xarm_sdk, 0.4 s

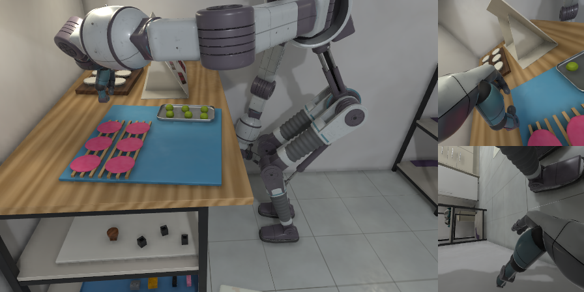R 6 -358 232, -80 -60 1, -47 62 -62, 119, tips 21 -14 152, 30 130 154, 6 130 155. L 741 319 894, 1 0 -100, -12 99 0, 20, tips 24 -29 133, 25 -86 135, 8 -54 93. Base. Camera 333 1229 1306, 2 -84 -54, -100 -5 3
right.set_servo_cartesian([5.9, -357.6, 231.9, -89.5, -51.5, 126.5])
right.set_gripper_position(850)
right.move_thumb(21.3, -13.6, 151.9)
right.move_index(29.9, 129.6, 153.6)
right.move_middle(5.8, 130.3, 154.5)
left.set_servo_cartesian([740.9, 319.4, 893.5, -179.7, 0.7, -173.1])
left.set_gripper_position(144)
left.move_thumb(24.0, -29.5, 133.3)
left.move_index(25.2, -86.0, 135.3)
left.move_middle(8.3, -54.1, 93.1)
base.move(0.0, 0.0, 0.0)

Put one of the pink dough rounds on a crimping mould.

right.set_servo_cartesian([5.6, -357.5, 231.8, -89.7, -51.5, 126.6])
right.move_thumb(21.2, -13.5, 151.9)
right.move_index(30.0, 129.5, 153.6)
right.move_middle(5.7, 130.2, 154.5)
left.set_servo_cartesian([719.2, 393.6, 871.6, -180.0, 0.3, -177.1])
left.set_gripper_position(122)
left.move_thumb(23.9, -32.4, 132.9)
left.move_index(25.2, -83.0, 135.3)
left.move_middle(8.3, -55.1, 93.1)
base.move(0.1, -0.1, 0.0)
